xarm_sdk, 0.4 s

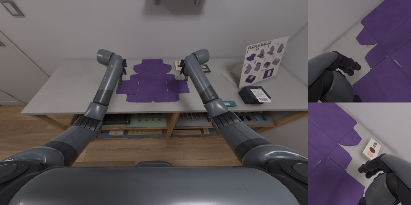R 703 -220 899, -11 1 -99, 99 2 -11, 96, tips 17 -13 122, 29 106 123, 6 107 125, -18 107 121. L 689 226 906, -11 0 -99, -99 -2 11, 96, tips 17 13 122, 29 -106 123, 6 -107 125, -18 -107 121. Base. Head 0 55. Camera 123 0 1406, 57 0 -82, 0 -100 0
right.set_servo_cartesian([703.4, -220.4, 898.6, -173.6, -0.5, 90.9])
right.set_gripper_position(850)
right.move_thumb(16.8, -12.7, 121.9)
right.move_index(29.1, 106.0, 123.5)
right.move_middle(5.6, 107.0, 124.6)
right.move_ring(-18.0, 106.8, 121.1)
left.set_servo_cartesian([689.5, 226.4, 905.5, 173.7, 0.2, -89.1])
left.set_gripper_position(850)
left.move_thumb(16.8, 12.7, 121.9)
left.move_index(29.1, -106.0, 123.5)
left.move_middle(5.6, -106.9, 124.6)
left.move_ring(-18.0, -107.0, 121.0)
base.move(0.0, 0.0, 0.0)
head.move(-0.1, 55.0)

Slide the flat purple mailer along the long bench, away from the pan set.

right.set_servo_cartesian([745.7, -216.3, 858.6, -173.2, -0.5, 90.9])
right.move_index(29.1, 105.9, 123.5)
left.set_servo_cartesian([737.4, 238.6, 859.7, 173.2, 0.5, -88.7])
